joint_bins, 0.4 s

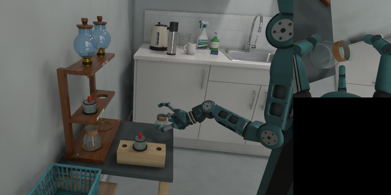R joints 48 -14 108 45 -57 21, 412 -264 76, 67 -67 -33, -50 -73 48, 103, tips 0 -60 153, 52 30 153, -52 30 152. Torso joints 607. Camera 493 678 588, 0 -92 -40, -100 -3 5

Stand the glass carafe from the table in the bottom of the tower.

128 133 106 137 140 112 179 128 128 128 128 128 128 128 128 128 128
